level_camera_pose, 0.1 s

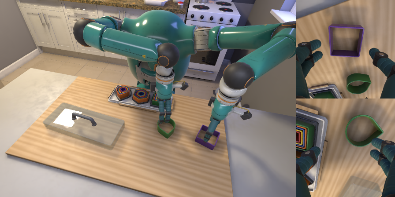R 70 470 443, 2 100 2, 11 2 -99, 92, tips 0 -55 146, 12 53 147, -12 54 147. L 247 481 364, 0 100 1, -55 1 -84, 86, tips 0 52 145, 12 -51 147, -12 -51 147. Base. Camera 1424, 3 68 73, 100 -4 0
R517617361502600502511502401092t500500500i500500500m500500500 L562620341500600501445501416086t500500500i500500500m500500500 B500500500

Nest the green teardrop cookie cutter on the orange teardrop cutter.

R522619353501600501506501400092
